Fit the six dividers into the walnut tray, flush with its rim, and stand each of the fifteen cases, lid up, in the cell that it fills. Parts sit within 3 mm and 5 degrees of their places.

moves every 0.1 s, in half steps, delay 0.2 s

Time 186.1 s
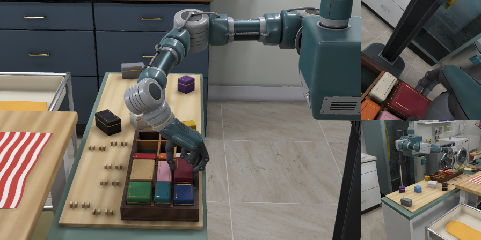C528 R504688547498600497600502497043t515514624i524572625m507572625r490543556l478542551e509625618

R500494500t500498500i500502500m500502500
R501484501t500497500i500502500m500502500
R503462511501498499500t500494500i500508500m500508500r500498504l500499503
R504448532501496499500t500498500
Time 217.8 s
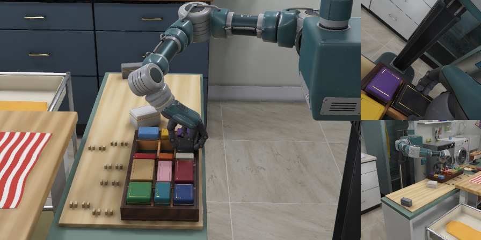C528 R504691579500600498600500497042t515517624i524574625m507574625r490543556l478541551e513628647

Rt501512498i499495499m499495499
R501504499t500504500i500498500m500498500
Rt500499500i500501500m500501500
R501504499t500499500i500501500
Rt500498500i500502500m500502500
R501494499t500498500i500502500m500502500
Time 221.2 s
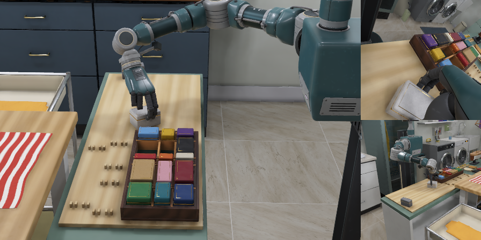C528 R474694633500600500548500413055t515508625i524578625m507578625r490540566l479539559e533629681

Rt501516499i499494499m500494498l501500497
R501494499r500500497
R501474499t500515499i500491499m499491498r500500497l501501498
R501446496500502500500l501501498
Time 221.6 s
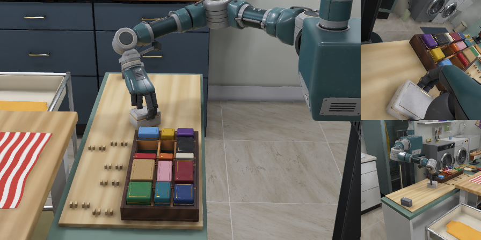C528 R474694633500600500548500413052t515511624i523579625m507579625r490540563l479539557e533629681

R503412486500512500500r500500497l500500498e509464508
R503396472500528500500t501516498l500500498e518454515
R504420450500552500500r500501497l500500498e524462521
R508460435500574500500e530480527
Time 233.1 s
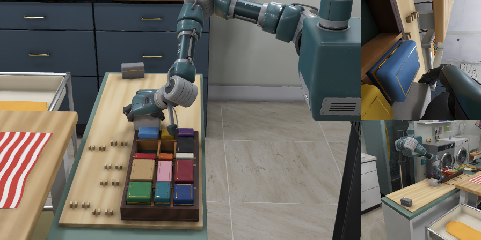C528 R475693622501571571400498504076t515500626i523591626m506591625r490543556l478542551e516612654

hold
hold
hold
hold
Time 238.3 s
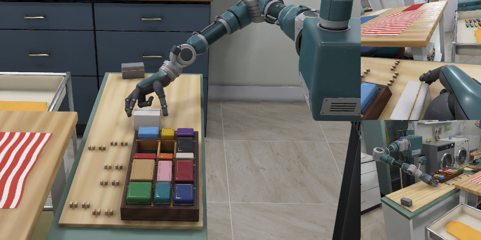C528 R475693630498570428400500503095t515492624i524602626m506602625r490540566l478539560e567631702

Rt500507501i500498500m500495500
Ri500498500
Ri500499499m500495500
Rt500499500i500506498m500495500
Rm500495500
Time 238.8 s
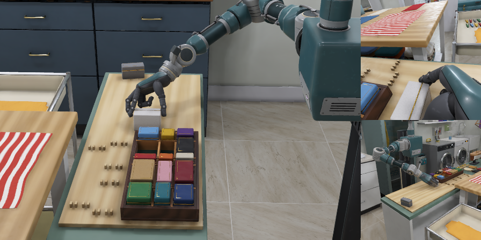C528 R475693630498570428400500503085t515497625i523597627m506597625r490540566l478539560e567631702

Rt500499500m500495500
Rm500495500
Rm500495500
Rt500505501i500502500m500499500
Rt500514502i500498501m500496500r500500497l501501498
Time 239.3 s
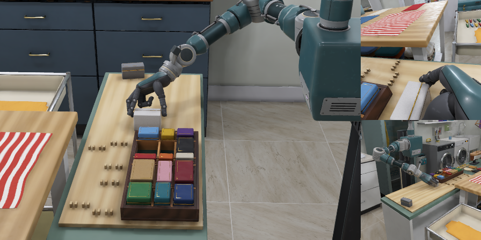C528 R475693630498570428400500503085t515495624i523600626m506591625r490540566l478539560e567631702

Rt501522502i500493502m500492499
Rm500490499r500500497l501500497
Rt500517501i500495501m500487499r500500497l500500497
Rr500500497
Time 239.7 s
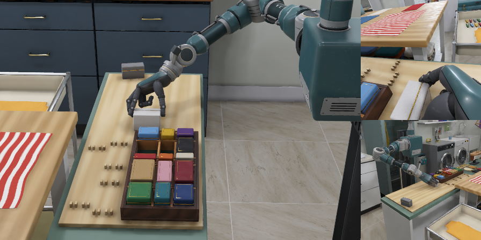C528 R475693630498570428400500503078t516501626i523597627m506592626r490540563l479539556e567631702

Rr500500497l500500498
Rt499516501r500500497l501501498
hold
Rr500501497l500501498
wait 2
R503480497r499501499l500501499
R501460496503500500500
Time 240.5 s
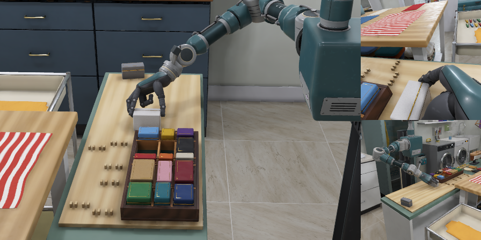C528 R475693630498570428400500503078t516501626i523596627m506592626r491541557l479541552e567631702

R503440489514498500500
R503432486528498500500r500502499l500500499
R503442483541498498500
R503462483549498498500
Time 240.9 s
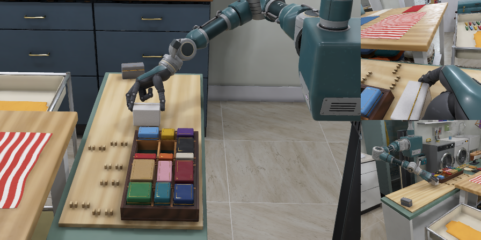C528 R475686630498573431400500503078t515501626i523596627m506592626r490541557l478542552e568628703

R500478480554500500500
R500486480555500501500e446462475
R500490480557500500500
R501492482555500498500
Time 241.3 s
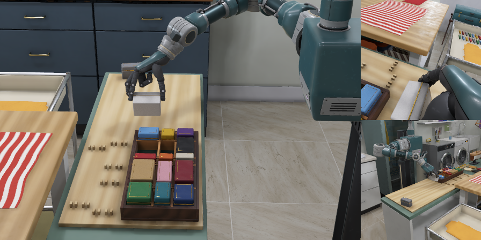C528 R475678628499591460400500503078t515501626i523596627m506592626r490543556l478542551e562621701

R503498480555498498500
R504500482555498498500
R503504483555500498500
R500506483554500500500e426464424
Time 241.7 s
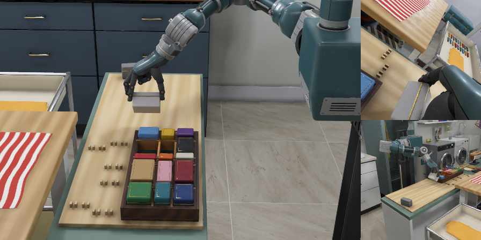C528 R475677626500600499400500503078t515501626i523596627m506592626r490543556l478542551e548613692

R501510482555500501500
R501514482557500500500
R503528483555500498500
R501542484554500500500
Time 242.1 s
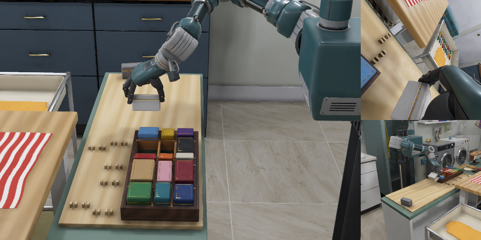C528 R475678624501593538400499503078t515501626i523596627m506592626r490543556l478542551e532606677

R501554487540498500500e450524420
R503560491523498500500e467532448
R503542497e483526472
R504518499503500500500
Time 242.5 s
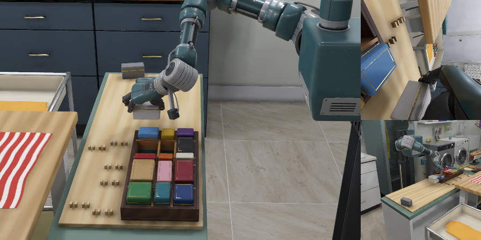C528 R475686621502573568400500503078t515501626i523596627m506592626r490543556l478542551e518608657

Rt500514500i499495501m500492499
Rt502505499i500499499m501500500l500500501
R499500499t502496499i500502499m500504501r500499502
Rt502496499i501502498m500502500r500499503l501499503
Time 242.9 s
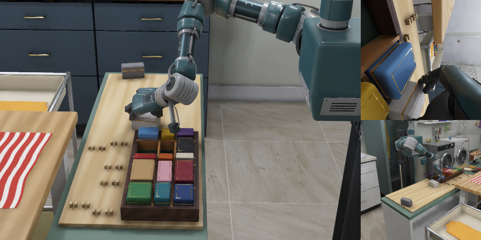C528 R476691621502570571400500503059t513512626i523593628m506580625r490543556l478542551e516611653

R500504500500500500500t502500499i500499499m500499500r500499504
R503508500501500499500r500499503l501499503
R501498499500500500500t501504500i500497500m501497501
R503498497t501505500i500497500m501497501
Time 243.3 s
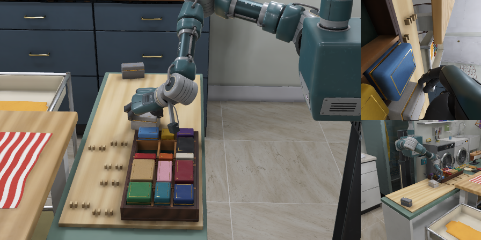C528 R475691621501570571400500503063t515509625i523593626m505581624r490542559l478541553e516611653

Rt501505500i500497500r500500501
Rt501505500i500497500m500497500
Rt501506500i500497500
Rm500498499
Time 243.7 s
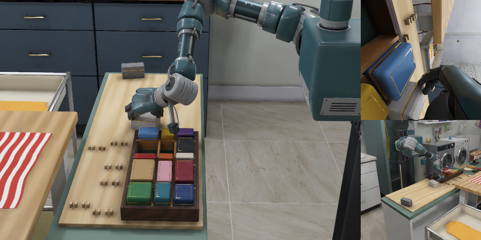C528 R475691621501570571400499503057t515511625i523589626m506577625r490541561l479540555e516611653

Rt501506499i500498499m500498499
Rt501502500i500500499m500501500l500500501
R500498497t501491501i500508500m500513502r500500502l500500502
R501498496t501482501i500513501m501524502
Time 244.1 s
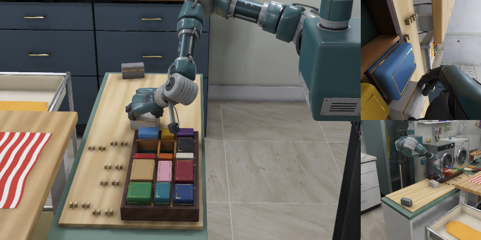C528 R475691621502570571400500503051t514514624i523586626m506574624r490541561l479540555e516611653

Rt501480499i500514500m501525500r500500502l500500502
R503496494m501521498r500500502
R501490487m501514498l500500501
R501478476m500502500
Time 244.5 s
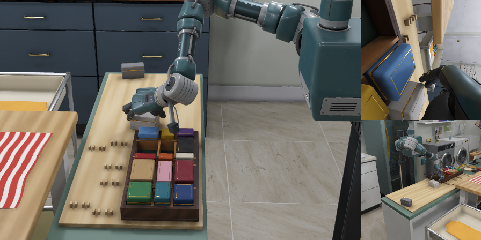C528 R475691621501570571400499503090t515495625i524601626m506599626r490541564l478540558e516611653

R503466466m500497501r500499501l500499501
R501470470
R501484484m500498500r500499501
Rl501500501
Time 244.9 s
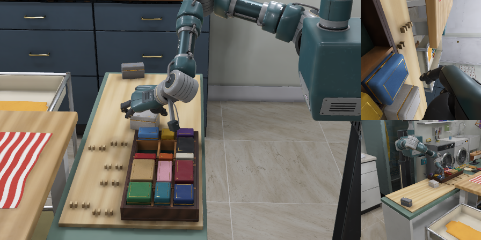C528 R475685615501570571400500502096t515492624i524603625m507604625r490541565l478539559e515609650

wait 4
R501500499
hold
hold
R501498501497496500500i500501499m500499500
R503492508484476499500t500507500i500496500m500493500
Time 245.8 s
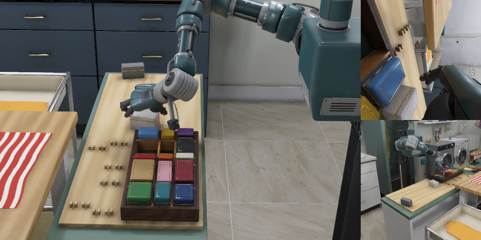C528 R475685615502570571400500503096t515492624i524603625m507603625r490540566l479539560e515609650

R504486518473452496500i500490500m500488500e556476606
R507488527465438493500t499506500m500494500e584480637
R509494525462434488500t499506500i500496498m500495500e604512648
R504496524463432483500t500506500i500506499e614534638
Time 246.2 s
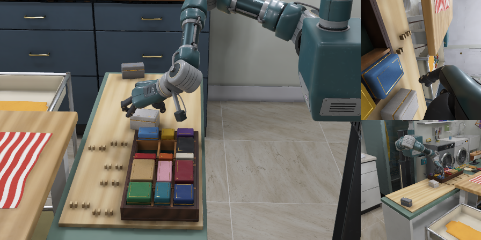C528 R474684617491577563401500485083t516498624i523596627m506596625r490540566l479539560e521606661

R500496525467434482500t500513501i500501501m500493500r500500498l500500498
R499494521473444485500t500503500i500498500m500499500r499500500l500500499
R496494516479456485500t500498500i500495500r500500501l500499500
R494496514482462485500r500500501l500500501
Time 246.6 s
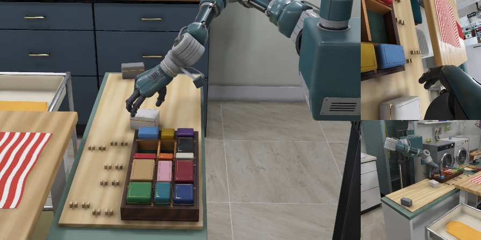C528 R475684622477591534420501441072t515506624i523596626m506590625r490540565l479539559e543609688

R493496516484464485500t500497500e520516517
R494498517487464485500e510542515
R496502516490462482500t500499500e503552511
R496504513491460480500e490552501
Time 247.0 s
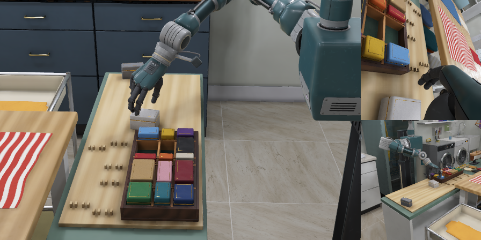C528 R474684625482598512444500417071t515504624i523591626m506590625r490540566l478539560e551612694

R496512513491454477500e470550487
R497518511491454477500e460536478
R500514506494470486500
R503502500497490494500
